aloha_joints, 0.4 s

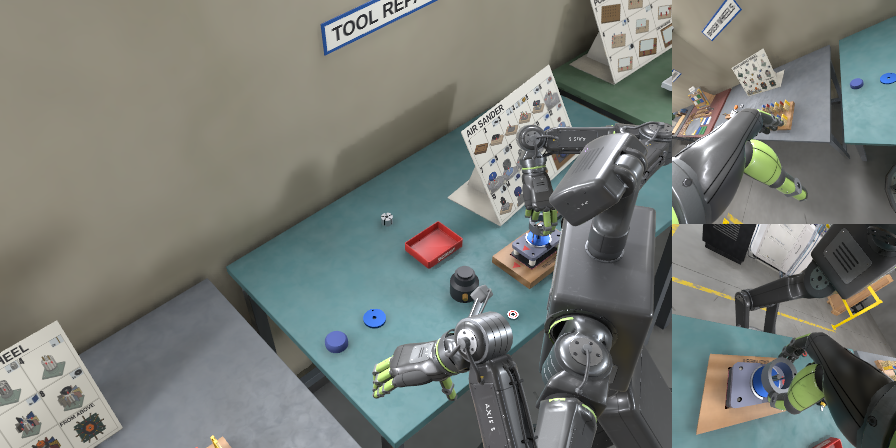R joints 107 118 -110 129 -63 99 79, 146 -378 991, 1 0 -100, -45 89 0, 51, tips 15 13 124, 24 79 125, 6 80 125, -10 42 56, -22 42 51. L joints 100 88 -43 130 102 -106 44, 289 340 1249, 0 0 -100, -100 0 0, 96, tips 15 12 123, 21 -106 124, 4 -106 125, -13 -107 122, -28 -104 102. Torso joints 471. Base. Camera 116 967 2266, 30 -66 -69, -94 -32 -10
[1.738, 1.535, -0.748, 2.275, 1.788, -1.843, 0.763, 1.00, 0.015, 0.012, 0.123, 0.021, -0.106, 0.124, 0.004, -0.106, 0.125, -0.013, -0.107, 0.122, -0.028, -0.104, 0.102, 1.870, 2.066, -1.920, 2.256, -1.102, 1.733, 1.371, 0.53, 0.015, 0.013, 0.124, 0.024, 0.079, 0.125, 0.006, 0.080, 0.125, -0.010, 0.042, 0.056, -0.022, 0.042, 0.051, 0.471, 0.000, 0.000, 0.000]

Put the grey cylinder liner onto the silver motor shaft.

[1.738, 1.536, -0.748, 2.275, 1.788, -1.842, 0.762, 1.00, 0.015, 0.012, 0.123, 0.021, -0.106, 0.124, 0.004, -0.106, 0.125, -0.013, -0.107, 0.122, -0.028, -0.104, 0.102, 1.862, 2.071, -1.943, 2.245, -1.112, 1.708, 1.353, 0.38, 0.016, 0.034, 0.121, 0.023, 0.068, 0.124, 0.006, 0.071, 0.123, -0.011, 0.042, 0.056, -0.021, 0.041, 0.051, 0.471, 0.000, 0.000, 0.000]
